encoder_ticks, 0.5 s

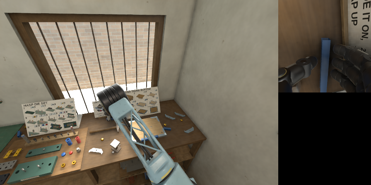R joints -31 58 -15 73 11 43 25, 858 309 36, 14 -3 -99, 98 -14 14, 29, tips 0 -27 176, 30 25 178, 0 26 178, -30 25 178. Torso joints 480. Base. Head -12 33. Camera 27 185 871, 82 -18 -55, -21 -98 0
1694,2708,1881,2880,2169,2543,2333,29,0,-27,176,30,25,178,0,26,178,-30,25,178,480,0,0,2048,1910,2429

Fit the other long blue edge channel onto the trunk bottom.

1698,2720,1884,2876,2171,2533,2332,23,0,-23,175,30,20,178,0,21,178,-30,21,178,480,0,0,2048,1910,2429
